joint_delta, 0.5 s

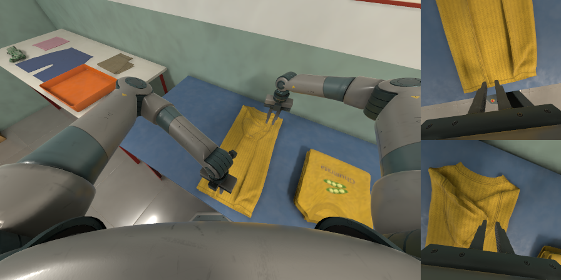R joints 83 40 -107 74 -91 72 -123, 685 -358 75, -4 -6 -100, -37 -93 7, 24. L joints 79 5 -115 130 63 -75 100, 292 -37 73, -3 -5 -100, -52 -85 6, 22. Torso joints 798. Base. Head 0 56. Camera 127 -2 711, 56 0 -83, 0 -100 0

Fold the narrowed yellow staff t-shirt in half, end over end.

R504527518520515485530500 L526469510495538475488500 B500500500 E501500
